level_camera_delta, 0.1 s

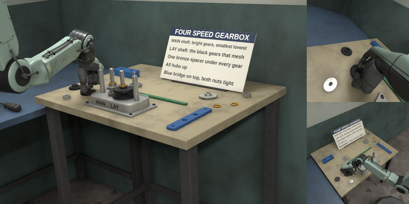R -287 488 1616, -12 99 3, 22 0 98, 9, tips 23 36 128, 24 75 130, 8 53 78, -13 49 70. Base. Camera 494, -2 32 95, 100 6 0

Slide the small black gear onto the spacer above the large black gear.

R500497500500500500491t501515494i502485493m500501499r500500499 B500500500
